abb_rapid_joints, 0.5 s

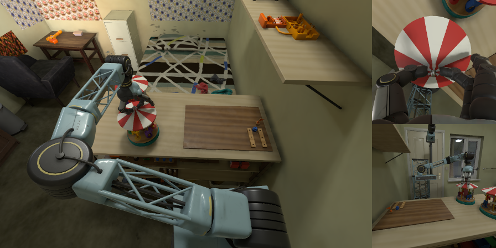R joints -80 73 -86 91 73 84 41, 652 433 236, 2 0 -100, 64 -77 1, 22, tips 0 -25 157, 30 95 176, 0 20 160, -30 95 176. Torso joints 534. Camera 15 198 898, 61 -5 -79, -8 -100 0
MoveAbsJ [-80.2,73.1,-85.7,90.5,73.3,84.4,40.9], vmax, fine, tool0;
g_MoveTo 21.7;
Set_thumb [0.0,-24.7,157.3];
Set_index [30.3,94.9,176.4];
Set_middle [0.0,20.3,160.1];
Set_ring [-30.3,94.9,176.3];
Set_torso [533.6];

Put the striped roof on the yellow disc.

MoveAbsJ [-80.6,73.0,-85.8,91.0,73.3,84.0,40.3], vmax, fine, tool0;
g_MoveTo 35.3;
Set_thumb [0.0,-33.0,157.3];
Set_index [30.3,104.9,171.4];
Set_middle [0.0,29.1,159.2];
Set_ring [-30.3,104.9,171.3];
